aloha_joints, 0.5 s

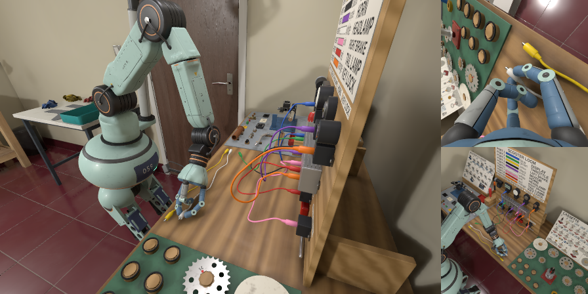R joints 4 36 122 -80 45 -18, 373 -206 846, -1 -71 -71, 2 71 -71, 18, tips 0 28 100, 11 -1 142, -12 1 143. Torso joints 268. Base. Camera 658 -554 1305, -35 80 -48, 92 38 -4
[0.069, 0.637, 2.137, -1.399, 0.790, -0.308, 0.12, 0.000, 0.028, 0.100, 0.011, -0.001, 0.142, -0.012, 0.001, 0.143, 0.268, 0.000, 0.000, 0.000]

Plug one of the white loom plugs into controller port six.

[-0.119, 0.519, 2.115, -1.318, 0.972, -0.665, 0.02, 0.000, 0.027, 0.100, -0.005, 0.000, 0.134, 0.006, -0.003, 0.133, 0.268, 0.000, 0.000, 0.000]
